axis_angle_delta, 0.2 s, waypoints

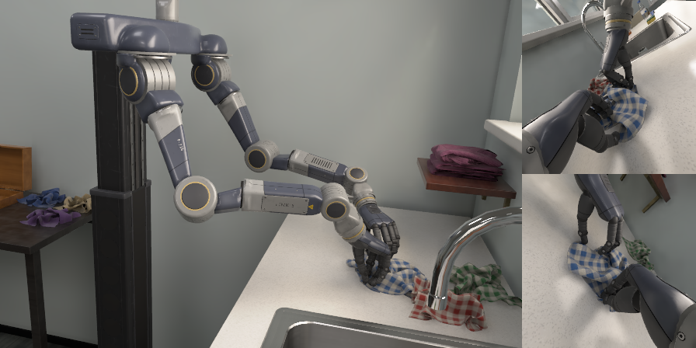R 616 -130 925, 5 -3 -100, 79 61 2, 0, tips 13 44 124, 22 50 125, 2 49 126, -12 47 121, -28 49 109. L 633 -3 933, 17 -29 -94, -47 81 -34, 35, tips 15 -23 124, 21 -73 125, 4 -74 125, -12 -74 122, -28 -76 109. Base. Camera 596 -1188 1442, -23 94 -25, 97 25 5

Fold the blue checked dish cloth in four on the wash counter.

right position: -0.5 -0.1 -0.3; rotation: 0.18 0.98 -0.09 0.5; thumb: 0.7 4.0 -2.3; index: -0.4 -2.3 -1.1; middle: 0.4 -1.2 -0.7; ring: 0.0 0.0 0.0; little: 0.0 0.0 0.0
left position: -0.7 1.2 -0.5; rotation: 0.38 0.27 0.89 2.4; gripper: 4.0; thumb: 0.0 0.5 0.0; index: 0.0 0.0 0.0; middle: 0.0 0.0 0.0; ring: 0.0 0.1 0.0; little: 0.0 0.1 0.0
base: 0.0 0.0 0.0
